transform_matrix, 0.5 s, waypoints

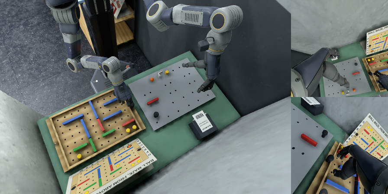R 480 -117 117, 2 1 -100, 100 -2 2, 44, tips 16 17 124, 24 76 125, 7 77 125, -10 41 65, -22 40 58. L 648 97 464, -30 -29 -91, -93 -13 34, 96, tips 15 12 123, 21 -106 124, 4 -106 125, -13 -107 122, -28 -104 102. Base. Camera 808 -269 1035, -29 26 -92, 50 86 8
right matrix: 0.015 1.000 0.024 0.480 1.000 -0.016 0.013 -0.117 0.013 0.024 -1.000 0.117; gripper: 0.044; thumb: 0.016 0.017 0.124; index: 0.024 0.076 0.125; middle: 0.007 0.077 0.125; ring: -0.010 0.041 0.065; little: -0.022 0.040 0.058
left matrix: 0.216 -0.930 -0.297 0.648 -0.948 -0.127 -0.293 0.097 0.235 0.345 -0.909 0.464; gripper: 0.096; thumb: 0.015 0.012 0.123; index: 0.021 -0.106 0.124; middle: 0.004 -0.106 0.125; ring: -0.013 -0.107 0.122; little: -0.028 -0.104 0.102
base: 0.000 0.000 0.000

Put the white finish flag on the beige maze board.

right matrix: 0.017 1.000 0.008 0.431 1.000 -0.017 0.008 0.080 0.008 0.008 -1.000 0.120; middle: 0.006 0.076 0.125; ring: -0.010 0.040 0.066; little: -0.021 0.040 0.059
